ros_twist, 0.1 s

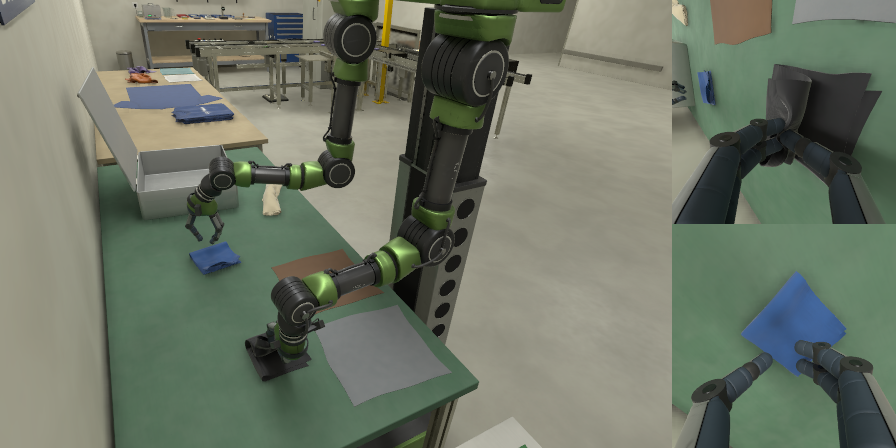R 503 -325 91, 0 0 -100, -87 50 0, 24, tips 0 -21 146, 12 20 147, -12 20 147. L 446 148 53, 2 -69 -72, -2 72 -69, 0, tips 0 5 141, 12 -7 145, -12 -7 145. Base. Camera 682 833 817, -42 -75 -51, -88 46 4

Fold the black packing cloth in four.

right_twist: {linear: {x: 0.000, y: 0.000, z: 0.000}, angular: {x: 0.00, y: 0.00, z: 0.00}}
right_gripper: {position: 0.024}
right_thumb: {thumb_x: 0.000, thumb_y: 0.000, thumb_z: 0.000}
right_index: {index_x: 0.000, index_y: 0.000, index_z: 0.000}
right_middle: {middle_x: 0.000, middle_y: 0.000, middle_z: 0.000}
left_twist: {linear: {x: -0.007, y: 0.057, z: -0.050}, angular: {x: -0.19, y: 0.00, z: 0.00}}
left_gripper: {position: 0.000}
left_thumb: {thumb_x: 0.000, thumb_y: 0.000, thumb_z: 0.000}
left_index: {index_x: 0.000, index_y: 0.000, index_z: 0.000}
left_middle: {middle_x: 0.000, middle_y: 0.000, middle_z: 0.000}
cmd_vel: {linear: {x: 0.000, y: 0.000}, angular: {z: 0.00}}
